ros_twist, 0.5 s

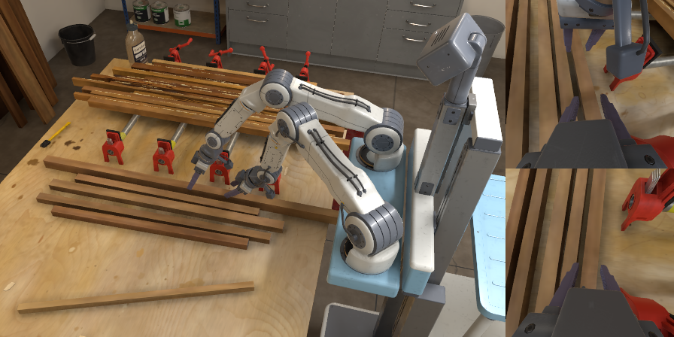R 893 -173 61, 42 5 -90, 2 -100 -4, 41. L 748 -168 65, 62 -25 -75, -16 -97 19, 41. Camera 368 973 1297, 19 -70 -69, -97 -25 0

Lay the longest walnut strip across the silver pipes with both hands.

right_twist: {linear: {x: 0.003, y: 0.000, z: -0.018}, angular: {x: 0.00, y: 0.00, z: 0.00}}
right_gripper: {position: 0.041}
left_twist: {linear: {x: 0.002, y: -0.003, z: -0.015}, angular: {x: 0.00, y: -0.02, z: 0.00}}
left_gripper: {position: 0.041}
